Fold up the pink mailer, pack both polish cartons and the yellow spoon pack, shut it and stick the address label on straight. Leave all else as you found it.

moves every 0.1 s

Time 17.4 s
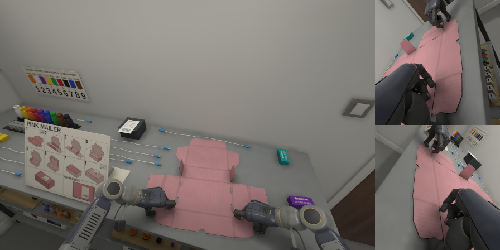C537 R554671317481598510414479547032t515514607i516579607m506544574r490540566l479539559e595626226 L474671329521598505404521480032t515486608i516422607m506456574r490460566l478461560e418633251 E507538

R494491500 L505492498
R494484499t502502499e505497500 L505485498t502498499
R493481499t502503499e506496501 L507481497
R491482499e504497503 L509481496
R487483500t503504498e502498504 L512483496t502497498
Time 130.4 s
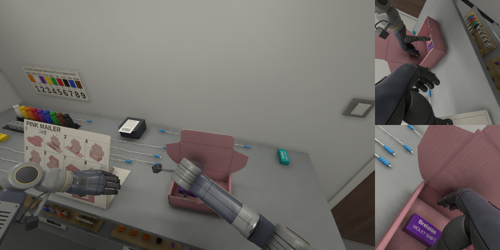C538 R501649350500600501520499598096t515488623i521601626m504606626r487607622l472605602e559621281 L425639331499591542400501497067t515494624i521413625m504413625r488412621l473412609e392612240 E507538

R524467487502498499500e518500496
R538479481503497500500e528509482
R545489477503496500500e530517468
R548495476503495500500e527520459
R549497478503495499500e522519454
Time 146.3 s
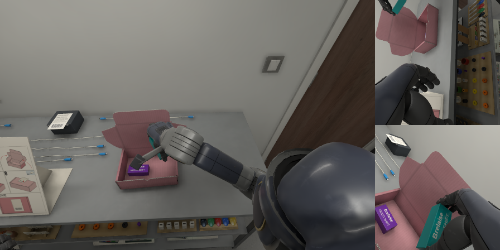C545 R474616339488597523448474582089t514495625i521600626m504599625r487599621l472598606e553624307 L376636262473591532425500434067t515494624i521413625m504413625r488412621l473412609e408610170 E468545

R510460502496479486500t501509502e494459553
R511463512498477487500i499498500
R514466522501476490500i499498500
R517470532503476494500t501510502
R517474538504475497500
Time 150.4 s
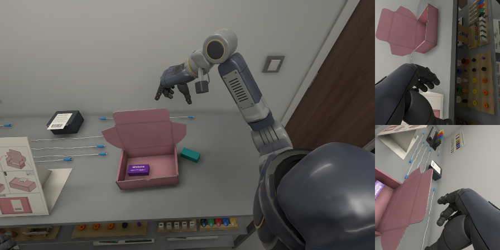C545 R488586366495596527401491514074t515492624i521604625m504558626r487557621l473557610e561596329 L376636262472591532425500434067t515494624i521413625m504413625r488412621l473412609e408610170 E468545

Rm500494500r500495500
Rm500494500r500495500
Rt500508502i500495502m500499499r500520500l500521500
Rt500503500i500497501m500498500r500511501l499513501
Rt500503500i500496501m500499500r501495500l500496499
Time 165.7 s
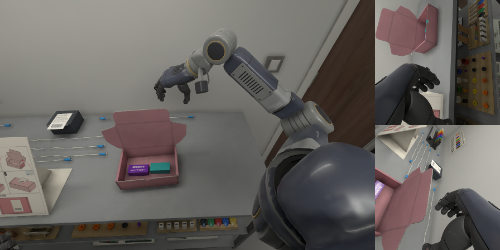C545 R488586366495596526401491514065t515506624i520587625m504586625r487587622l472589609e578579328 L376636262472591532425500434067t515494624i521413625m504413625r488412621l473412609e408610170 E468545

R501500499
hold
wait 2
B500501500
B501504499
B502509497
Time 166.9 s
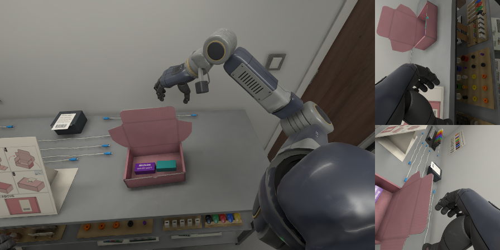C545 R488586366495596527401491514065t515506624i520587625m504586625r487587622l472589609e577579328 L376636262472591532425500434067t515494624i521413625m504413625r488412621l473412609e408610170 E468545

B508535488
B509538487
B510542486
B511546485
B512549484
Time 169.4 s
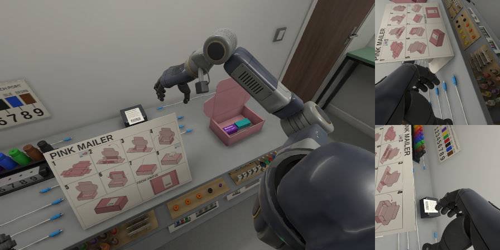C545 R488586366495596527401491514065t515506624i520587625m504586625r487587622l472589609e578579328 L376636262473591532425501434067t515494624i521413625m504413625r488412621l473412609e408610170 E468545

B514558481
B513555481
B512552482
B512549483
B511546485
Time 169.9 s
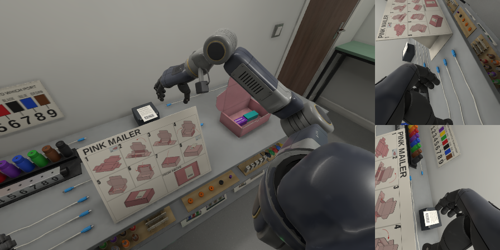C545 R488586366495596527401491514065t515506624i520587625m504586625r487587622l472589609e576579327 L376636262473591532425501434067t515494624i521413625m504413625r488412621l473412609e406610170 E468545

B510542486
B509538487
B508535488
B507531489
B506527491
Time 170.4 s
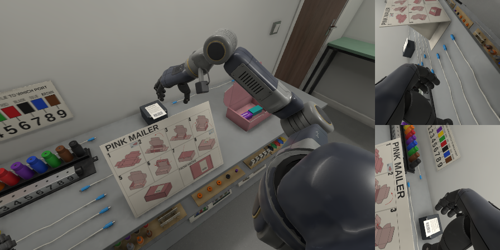C545 R488586366495596527401491514065t515506624i520587625m504586625r487587622l472589609e578579328 L376636262473591532425501434067t515494624i521413625m504413625r488412621l473412609e409610170 E468545

B505522493
B504518494
B503513495
B502509497
B501505499
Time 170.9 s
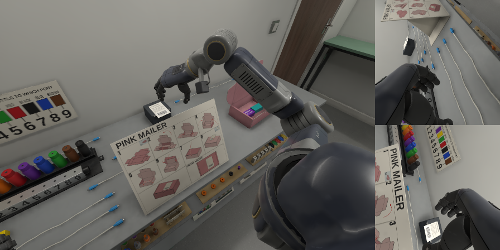C545 R488586366495596527401491514065t515506624i520587625m504586625r487587622l472589609e578579328 L376636262473591532425501434067t515494624i521413625m504413625r488412621l473412609e409610170 E468545

hold
hold
hold
E510499
E534498
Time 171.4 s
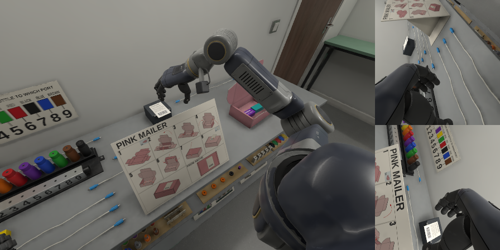C545 R489586366495596527401491515065t515506624i520587625m504586625r487587622l472589609e578579327 L376636263473591532424500435067t515494624i521413625m504413625r488412621l473412609e407610171 E469545

E567497
E598496
E619495
E625495
E615495
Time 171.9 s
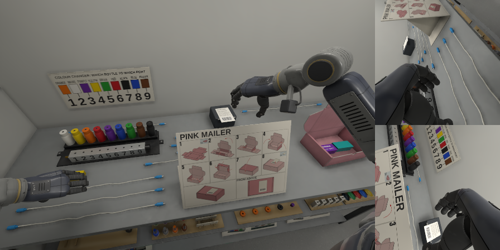C543 R557587353509596526421491561065t515506624i520587625m504586625r487587622l472589609e616579276 L408637318492591541402500480067t515494624i521413625m504413625r488412621l473412609e391610222 E498544

E590496
E555498
hold
hold
hold
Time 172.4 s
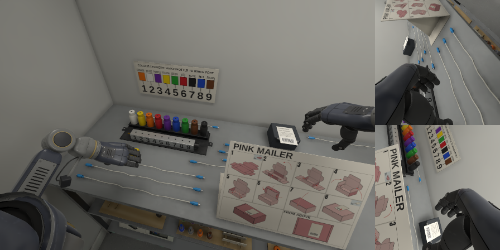C543 R593587329517596522444491582065t515506624i520587625m504586625r487587622l472589609e625580236 L441637342505591542401500511067t515494624i521413625m504413625r488412621l473412609e394610256 E516543

hold
hold
hold
L497501506498493498500
L493502513497486497500
L491503518496481496500
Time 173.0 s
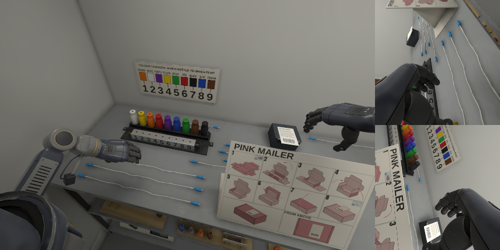C543 R593587329517596522444491583065t515506624i520587625m504586625r487587622l472589609e625580236 L440637345503592540400503501067t515494624i521413625m504413625r488412621l473412609e395611257 E516543

L489503521494478495500
L488503522494477494500
L488503522495476494500e501501507
L489504522495476495500e500500508
L489504522495477495500e501500510
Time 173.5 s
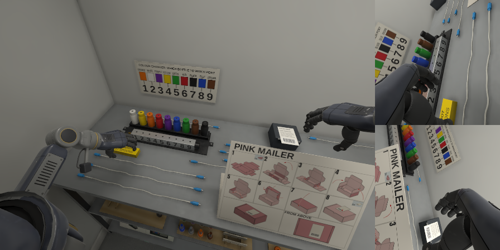C543 R593587329517596522444491583065t515506624i520587625m504586625r487587622l472589609e625579236 L434640357498596529410511457067t515494624i521413625m504413625r488412621l473412609e396612261 E516543

L488503522495477495500
L488503522494476495500
L488503522494476495500
L488503522495477495500
L488504522495477495500
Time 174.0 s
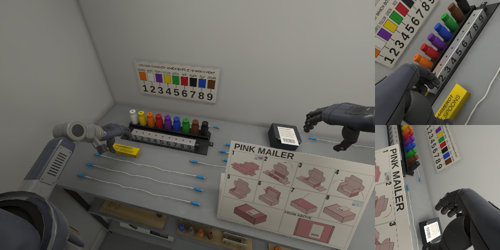C543 R593587328517596522444491583065t515506624i520587625m504586625r487587622l472589609e625579236 L427642370498599516439511421067t515494624i521413625m504413625r488412621l473412609e397612269 E516543

L487505522495476495500
L488510521495477495500e503497517
L490517519496479495500
L494523511497487497500
L498525503
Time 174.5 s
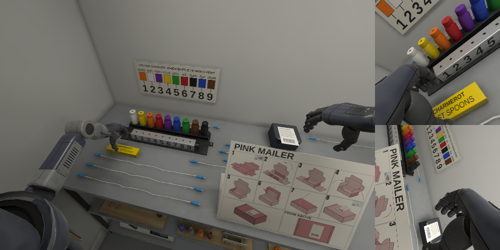C543 R593587328517596522444491583065t515506624i520587625m504586625r487587622l472589609e625580236 L421652380502600506475507403067t515494624i521413625m504413625r488412621l473412609e400612276 E516543

L500516499
L500505498
hold
hold
L500512499t500496500i500504500m500504500r500504500l500502500
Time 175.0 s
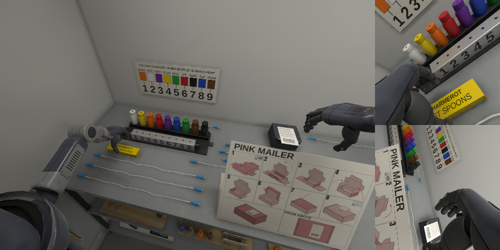C543 R593587328517596522444491583065t515506624i520587625m504586625r487587622l472589609e625580236 L421655380502600507474507404066t515494624i521413625m504413625r488412621l473412609e401614276 E516543

L500524499t500495500i500505500m500505500r500505500
L500525499t500495500i500505500r500505500
L500520499t500495500i500505500m500505500r500505500e504503500
L500511499t500496500i500505500m500505500r500505500l499497498
L500503499t500496500i500505500r500505500l499497498
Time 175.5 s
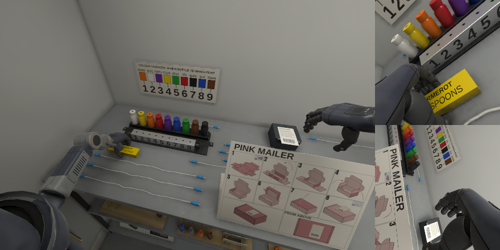C543 R593587328517596522444491583065t515506624i520587625m504586625r487587622l472589609e625580236 L421666380502600507474507404052t515488624i521420625m504420625r488420622l474417611e404616275 E516543

Lt500496500i500505500m500504500r500505500l499492498
Lt500496500i500505500m500504500r500505500
Lt500496500i500505500m499504500r500505500
Lt500496500i500505500m499504500r500505500
Lt500495500i500505500m500504500r500505500
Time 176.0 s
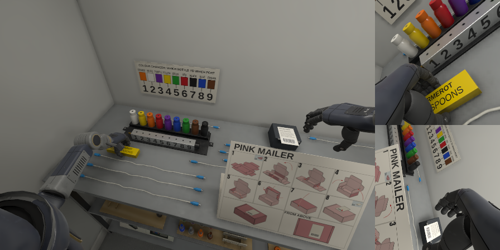C543 R593587328517596522444491583065t515506624i520587625m504586625r487587622l472589609e625580236 L421666380502600506474507404041t515484624i521428625m504427625r488428622l473409609e404616275 E516543

Li500505500m500504500r500505500
Lt500501500i500499500m500504501r499500500
Li500499500m500504501r500499500
Lt501491499i500506499m500501500r500502500
Lt502472493i500516496m500505497r500504499l500501500
Lt504457485i499523493m501509496r500506499l500502501
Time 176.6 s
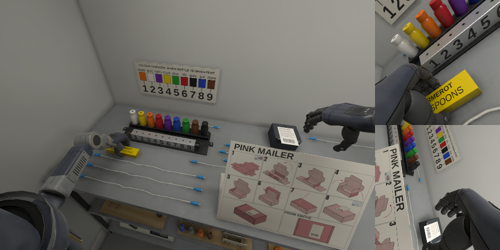C543 R593587328517596522444491583065t515506624i520587625m504586625r487587622l472589609e625580236 L421666380502600507474507404037t515482624i521430625m504430625r487430622l473410609e404616275 E516543

L500498499t505454481i499524491m501512495r500507498l500503501
L500489499t504455482i499526491m501513496l500503501
L500476499r501507498l500502500
L502464497i500527490
L505458493e489489501
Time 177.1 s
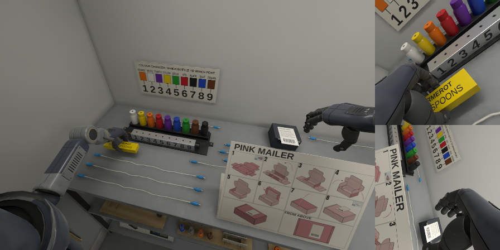C543 R593587328517596522444491583065t515506624i520587625m504586625r487587622l472589609e625580236 L422654379502600507474507404035t516480624i520430625m504431625r488431621l472413609e402615275 E516543

L514462482500501500500l500501500e491493494
L523471471499502500500
L528478465498503500500
L530481463498503501500
L530482462499503501500e502506485
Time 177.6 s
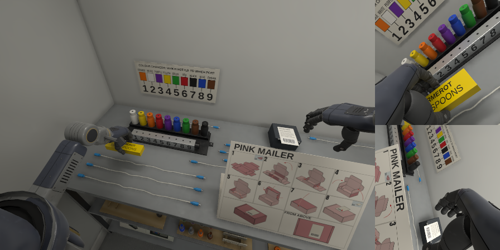C543 R593587328517596522444491583065t515506624i520587625m504586625r487587622l472589609e625580236 L435640363501600505470505405035t516480624i520430625m504431625r488431621l472414610e400615268 E516543

L531483462498503500500e501504487
L531483462498503500500t502456482i500527491m500513495l500501500e502504491
L530483463498503500500e503504493
L530483463498503500500e503503496
L531483462498503500500e502502500
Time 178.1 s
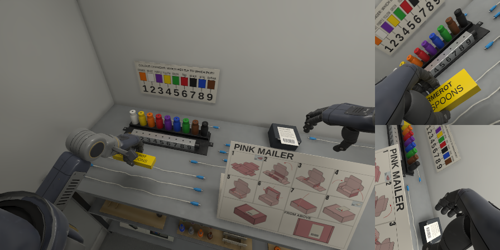C543 R593587329517596522444491583065t515506624i520587625m504586625r487587622l472589609e625580236 L450631345501600503466504406035t516480624i520430626m504431625r488431621l472416610e402618262 E516543

L531483462498503500500e501501505
L530483463498503500500
L530483463498503500500
L528484465498503500500t501456481r500505499l500501500
L524487470499503500500
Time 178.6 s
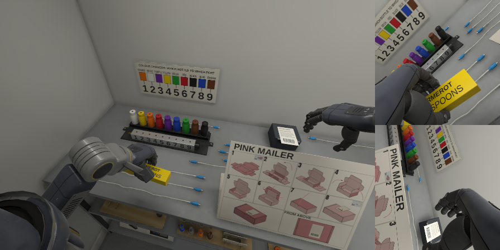C543 R593587329517596522444491583065t515506624i520587625m504586625r487587622l472589609e625580236 L468621323500600501461501408034t516480624i520430626m504431625r487431621l472416610e403618267 E516543

L518490477499502501500
L509494487
L503498496
hold
hold
Lt501456482r501506498l500501500
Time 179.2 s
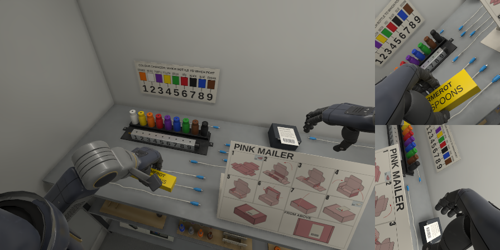C543 R593587329517596522444491583065t515506624i520587625m504586625r487587622l472589609e625580236 L472619318499600500460500408034t515480624i520430626m504431625r487431622l472416610e404618274 E516543

hold
hold
hold
hold
B500499500
L499499499 B500496500
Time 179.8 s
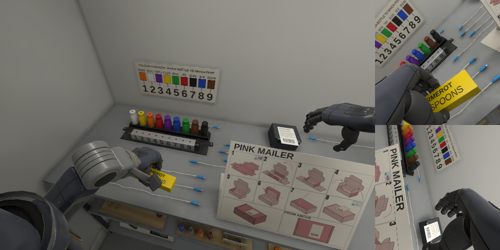C543 R593587329517596522444491583065t515506624i520587625m504586625r487587622l472589609e625580236 L472619318500600500460500408034t515480624i520431626m504431625r487431621l472417610e405618274 E516543

L499499499 B499491501
B499485501
B499480501
B499475501
B498471502
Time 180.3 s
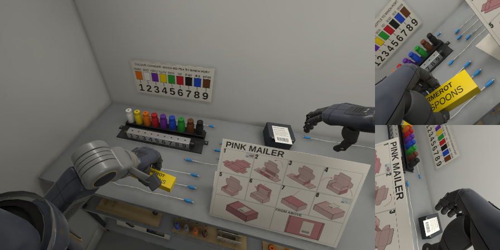C543 R593587328517596522444491583065t515506624i520587625m504586625r487587622l472589609e625580236 L472619318500600500460500409034t515480624i520431626m504431625r487431621l472417610e405618274 E516543

B498466502
B498462502
B497458502
B497455503
B497451503
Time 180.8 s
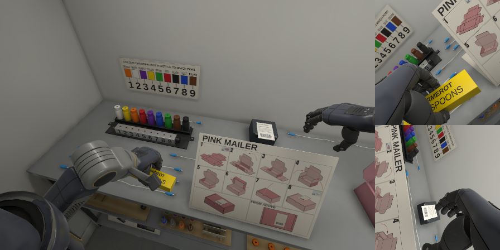C543 R593587328517596522444491583065t515506624i520587625m504586625r487587622l472589609e625580236 L472619318500600500460500409034t515480624i520431626m504431625r487431621l472417610e405618274 E516543

B497447503
B497444503
B496441503
B496439503
B496437504
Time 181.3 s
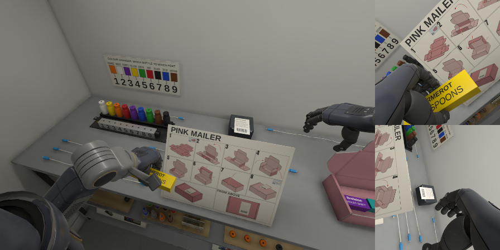C543 R593587328517596522444491583065t515506624i520587625m504586625r487587622l472589609e625580236 L472619318500600500460500408034t515480624i520431626m504431625r487431621l472417610e404618274 E516543

B496435504
B496433504
B496433504
B496432504
B496432504
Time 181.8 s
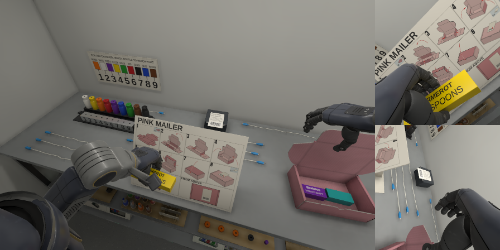C543 R593587329517596522444491583065t515506624i520587625m504586625r487587622l472589609e625580236 L472619318500600500460500408034t515480624i520431626m504431625r487431621l472417610e404617274 E516543

B496432504
B496432504
B496433503
B496434503
B496435504
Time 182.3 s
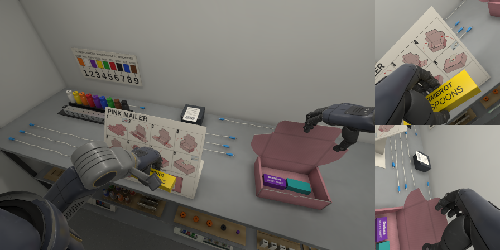C543 R593587329517596522444491583065t515506624i520587625m504586625r487587622l472589609e625580236 L472619319499600500460500408034t515480624i520431626m504431625r487431621l472417610e404617274 E516543

B496437504
B497440503
B497443503
B497446503
B497448503
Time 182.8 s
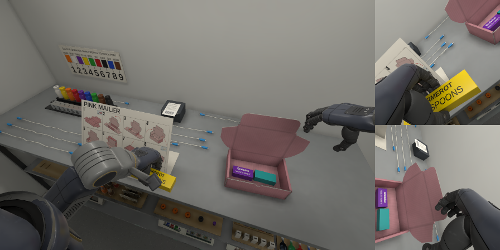C543 R593587329517596522444491583065t515506624i520587625m504586625r487587622l472589609e624580236 L471619319499600500460500408034t515480624i520431626m504431625r487431621l472417610e404617274 E516543

L498500499 B497452503
B497456503
B497459502
L498500500500500499500 B498463502
B498468502
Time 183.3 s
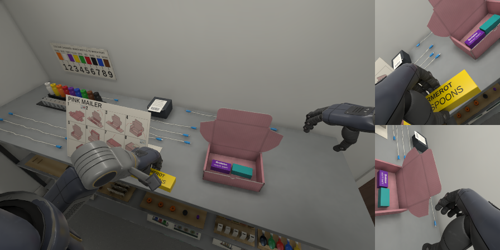C543 R593587329517596522444491583065t515506624i520587625m504586625r487587622l472589609e624580236 L471619319500600500460500408034t515480624i520431626m504431625r487431621l472417610e404618274 E516543

B498473502
B499478501
L497500499t501456482i500527490r500505499l500501500 B499482501
B499487501
B499492501
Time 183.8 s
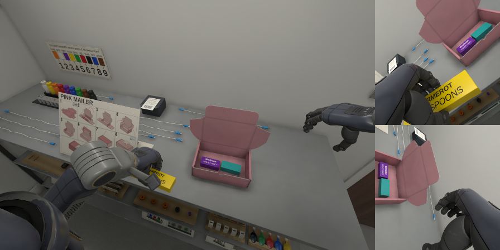C543 R593587329517596522444491583065t515506624i520587625m504586625r487587622l472589609e625580236 L471619319500600500460500408035t514480624i521431626m504430625r487430622l472418610e404618273 E516543

hold
hold
hold
hold
hold
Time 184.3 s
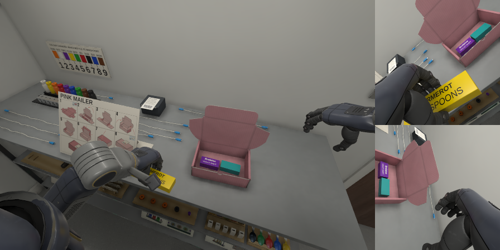C543 R593587329517596522444491583065t515506624i520587625m504586625r487587622l472589609e625580236 L472619318500600500460500408035t513480624i522431626m504430625r487429622l472418610e405618273 E516543

hold
L510503504t504456482m501514494r501507498l500501500
L521507511501499500500
L531510518501498500500
L538512522501497499500
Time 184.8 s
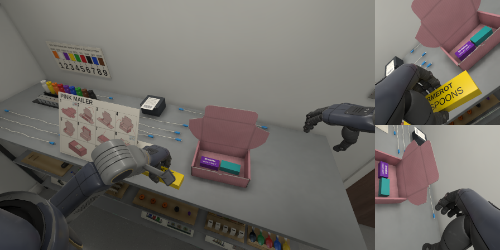C543 R593587329517596522444491583065t515506624i520587625m504586625r487587622l472589609e625580236 L480622324500600500461500408035t514480624i522431626m505430625r488429622l472419610e409618283 E516543

L542513523502497499500
L543514523502497499500e528497533
L543514524502497499500e529495532
L543513525502496499500e532495528
L543513525502496499500t505456482r500506499l500501500e533494525
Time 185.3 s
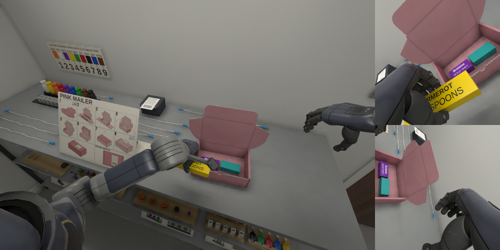C543 R593587328517596522444491583065t515506624i520587625m504586625r487587622l472589609e625580236 L504630337501600503467503406035t514480624i522431626m505430625r488429622l472419610e426616300 E516543

L543514525502497499500e533493522
L543514525502497499500e534492520
L542514525502497499500e535491518
L542514525502497499500e536490516
L540516523502497499500e535491512
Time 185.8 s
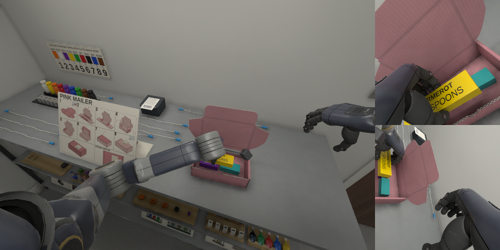C543 R593587328517596522444491583065t515506624i520587625m504586625r487587622l472589609e625580236 L529639351501600505472505404035t514480624i522431626m505430625r488430622l472420610e445611311 E516543

L529523517502498499500e525497504
L516530511502498499500e513504497
L505530505e504507494
L499526501
L497520499500500499500
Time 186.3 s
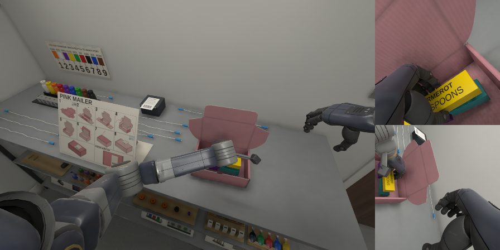C543 R593587328517596522444491583065t515506624i520587625m504586625r487587622l472589609e625580236 L538654356501600507475507403035t514480624i522431626m505430625r488430622l472420610e453613311 E516543

L498514500
L499507500
hold
Lt505456482r500507498l500501500
hold
Lt504466489i499520493m500511496r500505499
Lt501488498i499507499m500504499r500502500
